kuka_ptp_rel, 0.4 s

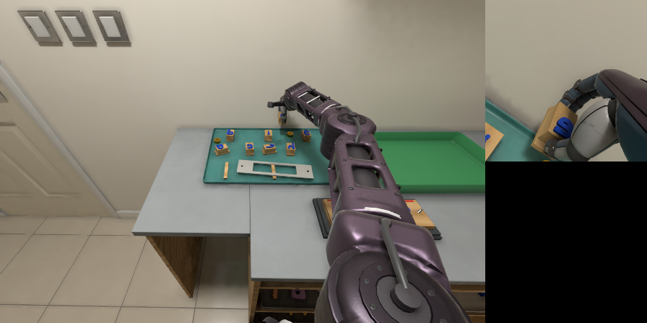R joints 83 59 -89 38 69 -37 31, 593 -616 100, 18 -15 -97, 75 -62 23, 38, tips 12 14 104, 20 64 105, 6 64 105, -9 35 48, -18 35 43. Torso joints 591. Base. Head -37 43. Camera 117 -54 517, 58 -44 -68, -60 -80 0

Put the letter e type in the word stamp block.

PTP_REL {A1 0.10, A2 1.74, A3 -0.33, A4 3.18, A5 -1.27, A6 -0.37, A7 1.87}
GRIP(22.7)
